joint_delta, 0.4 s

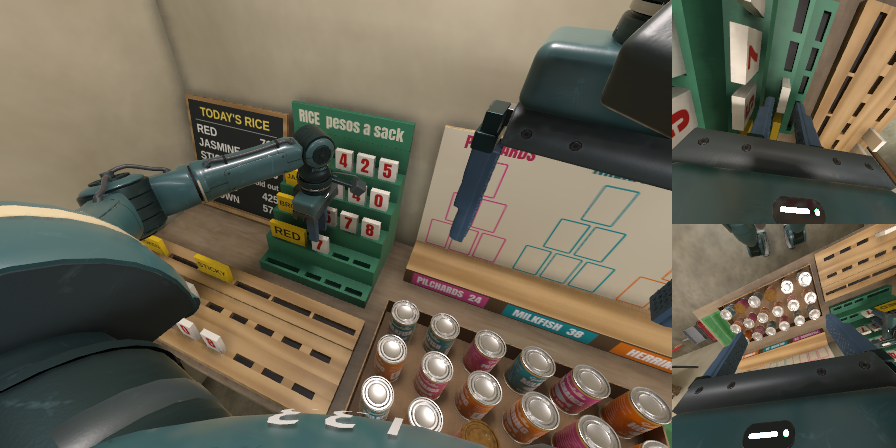R joints 123 16 -81 107 -54 97 -84, 289 3 471, 0 0 -100, 0 100 0, 110. L joints 49 55 -52 89 67 -92 126, 482 357 145, 1 1 -100, -99 -17 -1, 28. Torso joints 490. Base. Head 34 43. Camera 98 47 623, 60 41 -68, 56 -83 0

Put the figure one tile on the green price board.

L435639544608566523489500 B500500500 E500500
